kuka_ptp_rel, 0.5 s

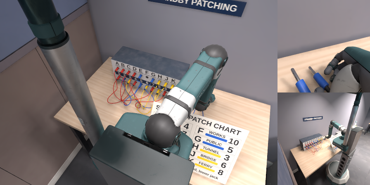R joints 12 70 108 -50 50, 616 -82 0, 48 37 -80, 65 -76 4, 19, tips 17 23 107, 17 70 108, 6 44 75. Torso joints 699. Base. Camera -233 -90 963, 56 33 -76, 46 -89 -5

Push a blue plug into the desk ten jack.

PTP_REL {A1 -0.08, A2 0.27, A3 -0.41, A4 0.17, A5 0.03}
SET_thumb({thumb_x -1.0, thumb_y 0.4, thumb_z -0.3})
